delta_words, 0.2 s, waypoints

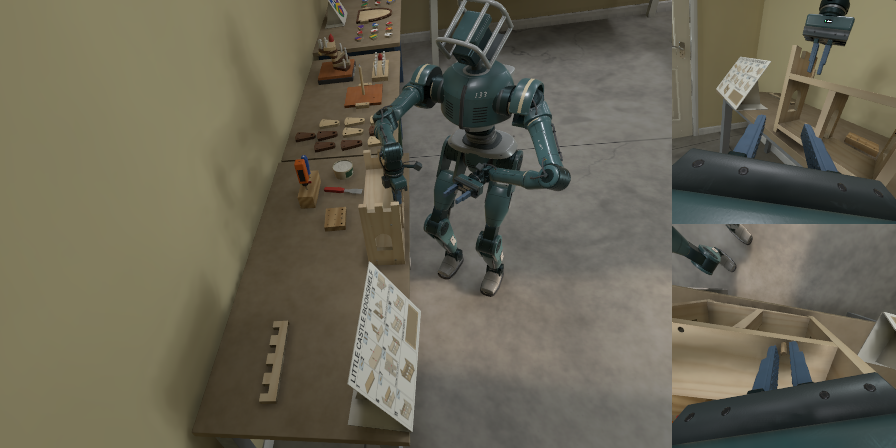R 30 1134 1296, 0 100 0, 29 0 -96, 17. L 242 1233 1378, -77 -6 -63, -63 0 77, 50. Base. Camera 1386, -12 68 72, 99 17 0

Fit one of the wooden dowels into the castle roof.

R up 8 L right 0 B500500500
